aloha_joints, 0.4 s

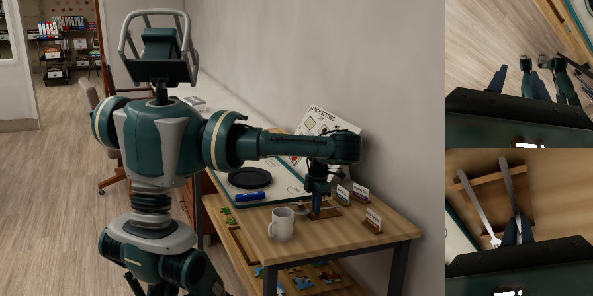R joints 101 77 -127 110 -97 65 -101, 373 -399 828, 0 -1 -100, -72 -70 0, 10. L joints 67 55 -66 129 84 -102 56, 347 199 947, 0 -1 -100, -26 -97 1, 46. Torso joints 385. Base. Camera -937 -749 1562, 82 46 -35, 49 -87 -1
[1.177, 0.953, -1.147, 2.249, 1.461, -1.778, 0.978, 0.42, 1.766, 1.351, -2.208, 1.913, -1.692, 1.139, -1.768, 0.09, 0.385, 0.000, 0.000, 0.000]

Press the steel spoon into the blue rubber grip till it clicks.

[1.178, 0.944, -1.148, 2.249, 1.459, -1.780, 0.986, 0.42, 1.771, 1.353, -2.204, 1.915, -1.689, 1.147, -1.761, 0.00, 0.385, 0.000, 0.000, 0.000]
